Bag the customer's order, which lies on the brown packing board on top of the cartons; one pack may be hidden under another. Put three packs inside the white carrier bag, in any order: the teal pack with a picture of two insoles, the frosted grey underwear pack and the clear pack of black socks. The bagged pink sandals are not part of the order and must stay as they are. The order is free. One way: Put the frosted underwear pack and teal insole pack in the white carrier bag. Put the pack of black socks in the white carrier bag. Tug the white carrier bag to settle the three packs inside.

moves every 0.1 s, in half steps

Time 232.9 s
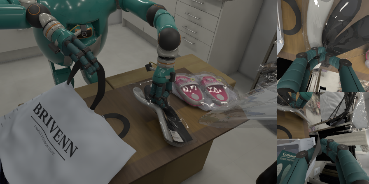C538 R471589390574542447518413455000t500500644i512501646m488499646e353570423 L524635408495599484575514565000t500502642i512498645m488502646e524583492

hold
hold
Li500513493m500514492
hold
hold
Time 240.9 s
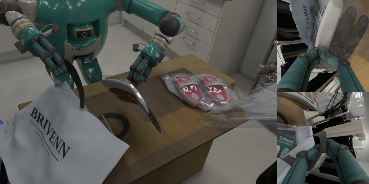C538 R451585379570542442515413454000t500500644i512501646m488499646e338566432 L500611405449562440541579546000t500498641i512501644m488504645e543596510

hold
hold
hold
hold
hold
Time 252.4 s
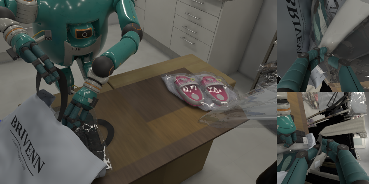C538 R446589376570542442515412454000t500500644i512501646m488499646e335566434 L449640375457564437537577553000t500499641i512503643m488504645e498601483

hold
hold
hold
hold
hold
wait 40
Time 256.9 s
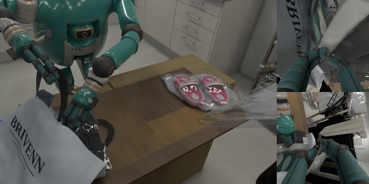C538 R446589376570542442515413454000t500500644i512501646m488499646e335566434 L449640375457564437537577553000t500498641i512503643m488504645e498602483

L500504500t500492496i500506497m500509495
L500508500t500504500i500494501m500496499
L500510500t500518504i500484503m500483502
L500508500t500521504i500478503m500477501
L500506500t500523506
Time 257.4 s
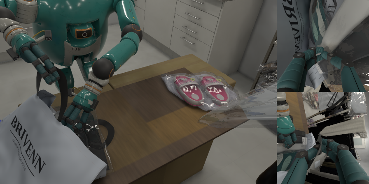C538 R446589376570542442515413454000t500500644i512501646m488499646e335566434 L449642375457564437537577553003t500510643i512489645m488490645e498603483

L500506500500502500500i500485502m500484502
Lt500511502
Lt500509502
Lt500509502
L502502502t500509502
L508492508504500498500t500510502
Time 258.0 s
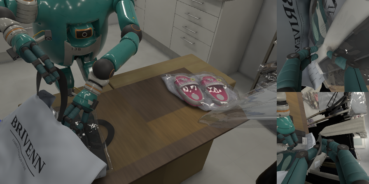C538 R446589376570542442515413454000t500500644i512501646m488499646e335566434 L449641375456564437537577552023t500519644i512479646m488480646e498603483

L516482514506502498500t500509502e526482503
L523474517504504498500t500508502
L525472517504504496500t500505502
L525472519506504494500t500500501
L531478523510506492500t500495499
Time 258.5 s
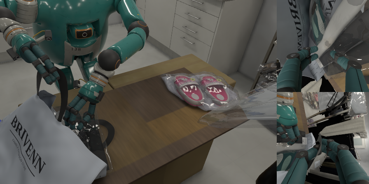C538 R446589376570542442515413454000t500500644i512501646m488499646e335566434 L455635380457568441541573554031t500528647i512479646m488480646e505598485

L541488527514508486500t500494498
L551496530515510480500t500495499
L555500532517510477500
L555500532517510477500
L555500532517510477500
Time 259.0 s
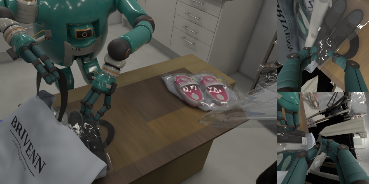C538 R446589376570542442515413454000t500500644i512501646m488499646e335566434 L468634388465582455558557558025t500522646i512479646m488480646e511592486

L553502532517512477500
L545510527515510482500
L531520519510506488500
L514530508506504492500
L502540500
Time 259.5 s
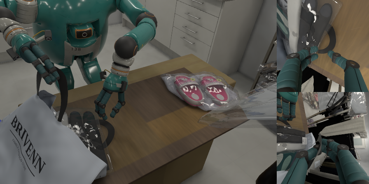C538 R446589376570542442515413454000t500500644i512501646m488499646e335566434 L479638394475591466570541558025t500522646i512479646m488480646e512590486

L496542498
L496540498e494514500
L498532498
L496526496
L496526498
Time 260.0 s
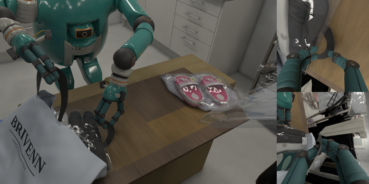C538 R446589376570542442515413454000t500500644i512501646m488499646e335566434 L478648394475591467570540558025t500522646i512479646m488480646e510594486

L498522498
hold
L500506500i500500501
hold
hold
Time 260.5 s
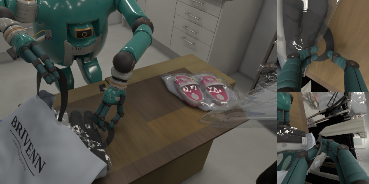C538 R446589376570542442515412454000t500500644i512501646m488499646e335566434 L478651394475591467570540558023t500520645i512480647m488480646e509595486

hold
Lt500503501
hold
hold
Li500499500
Lt500504501
hold
hold
Lt500504501
hold
Lt500505501
Lt500505502i500498500
hold
hold
hold
Li500499501
Lt500505502
hold
hold
hold
hold
Lt500506501
hold
hold
hold
hold
hold
hold
hold
hold
hold
Lt500506502
Li500498500
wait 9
Li500499501
hold
hold
R504500500 L504506504
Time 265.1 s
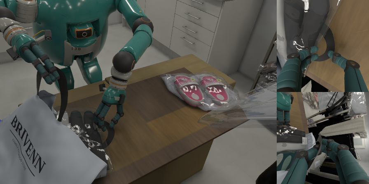C538 R446589376570542442515412454000t500500644i512501646m488499646e335566434 L477650394475591467570541558025t500522645i512480647m488480646e509595486

R510500504 L512506508
R520502509 L522508511
R528502515 L532506515
R537502519 L541506521
R539500519 L545506523
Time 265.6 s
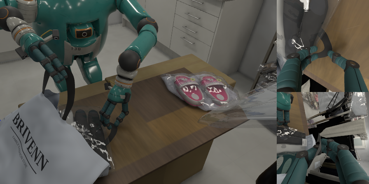C538 R452589379570542442515413454000t500500644i512501646m488499646e339567431 L483650397475591467570541558025t500521645i512478647m488480646e516596489

R541502521e527500483 L547506525
R539502521e531500483 L547506525i500501499
R539502521 L547506525
R541502519 L547506525i500502499
R541502519 L547506525t500507501e535498525
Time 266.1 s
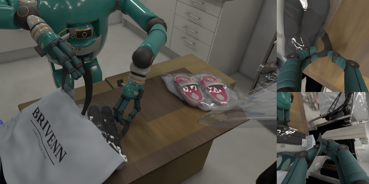C538 R462590384570542442515413454000t500500644i512501646m488499646e348569426 L494650402475591466570541558024t500521645i512478647m488480646e526598495

R539502521 L547506525
R539502521 L547506525
R541504521 L547506525
R541502519 L547506525t500507502i500502500
R539504519 L547506525502500500500
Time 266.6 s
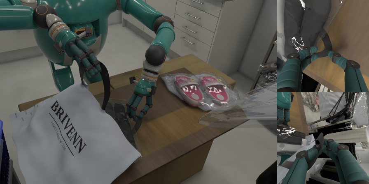C538 R472590389570542442515412454000t500500644i512501645m488499646e358571422 L504650407475591466570541558025t500521645i512479647m488480646e534598501

R539502519 L547506525
R539502521 L547506525
R541502521 L547506525
R541504521 L547506525
R539504519 L547506525
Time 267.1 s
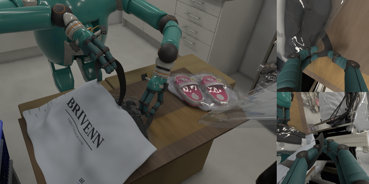C538 R484591395570542442515412454000t500500644i512501645m488499646e370573419 L517650414475591466570541558024t500521645i512480647m488480646e540598508

R537502519 L545506525
R533502517 L541506521
R526502513 L535506517i500501499
R518500507 L522506513
R508500504 Le506494506
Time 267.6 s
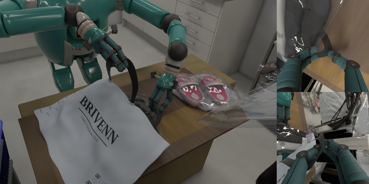C538 R492591399570542442515412454000t500500644i512501645m488499646e378574418 L526650418475591466570541558024t500521645i512480646m488480646e544599512

L506506504t500506502
hold
hold
Li500500501
hold
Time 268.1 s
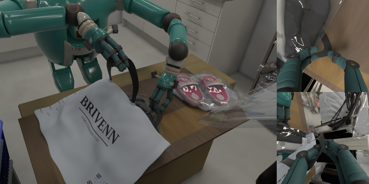C538 R492591399570542442515412454000t500500644i512501645m488499646e379574418 L526650418475591466570541558024t500521645i512480646m488480646e544598512

hold
hold
hold
hold
Li500500499
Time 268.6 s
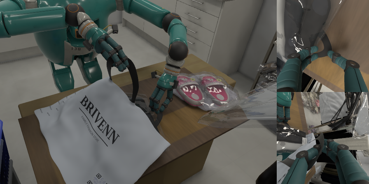C538 R492591399570542442515412454000t500500644i512501645m488499646e379574418 L526650418475591466570541558024t500521645i512480647m488480646e544598512

hold
hold
hold
hold
hold
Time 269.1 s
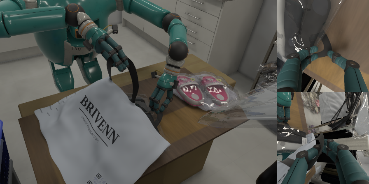C538 R492591399570542442515412454000t500500644i512501645m488499646e379574418 L526650418475591466570541558024t500521645i512479646m488480646e544598512

hold
hold
hold
Li500501500
hold
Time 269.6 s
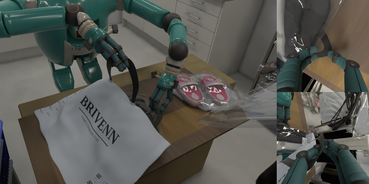C538 R492591399570542442515412454000t500500644i512501645m488499646e379574418 L526650418475591466570541558024t500521645i512479646m488480646e544598512

hold
Li500501500
Li500501501
hold
hold
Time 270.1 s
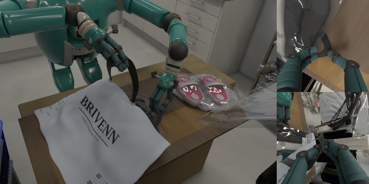C538 R492591399570542442515412454000t500500644i512501645m488499646e379574418 L526650418475591466570541558024t500521645i512480647m488480646e544598512

hold
hold
Lt500507501
Li500500499
hold
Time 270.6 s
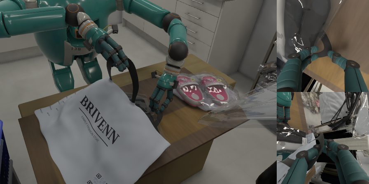C538 R492591399570542442515412454000t500500644i512501645m488499646e379574418 L526650418475591466570541558024t500521645i512480647m488480646e544598512

Lt500507502
hold
hold
hold
Lt500506502
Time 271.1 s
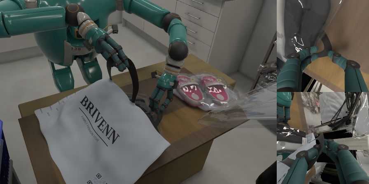C538 R492591399570542442515412454000t500500644i512501645m488499646e379574418 L526650418475591466570541558025t500522645i512479647m488480646e544598512

hold
hold
hold
hold
hold
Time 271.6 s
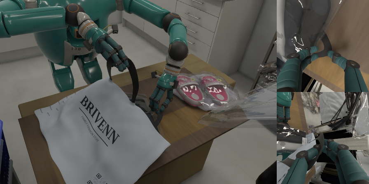C538 R492591399570542442515412454000t500500644i512501645m488499646e379574418 L526650418475591466570541558024t500521645i512479647m488480646e544598512

hold
hold
hold
Lt500506502
hold
